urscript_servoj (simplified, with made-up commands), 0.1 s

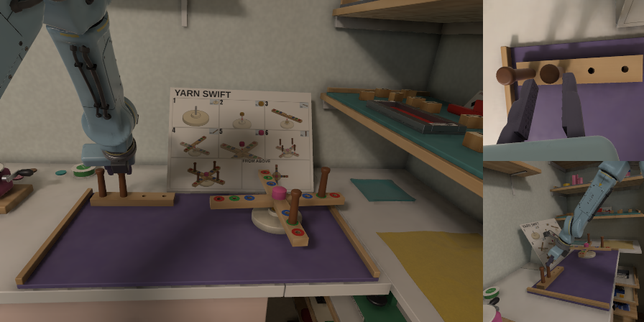R joints 31 33 24 114 76 1 81, 622 -91 105, 60 8 -79, 13 -99 0, 29. Torso joints 520. Camera -78 -294 418, 92 -9 -38, -8 -100 5
servoj([0.5436, 0.5715, 0.4116, 1.9910, 1.3272, 0.0172, 1.4187])
rq_move(152)
set_torso([0.520])

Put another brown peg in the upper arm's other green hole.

servoj([0.7112, 0.6794, 0.6581, 1.9913, 1.3050, -0.1712, 1.4533])
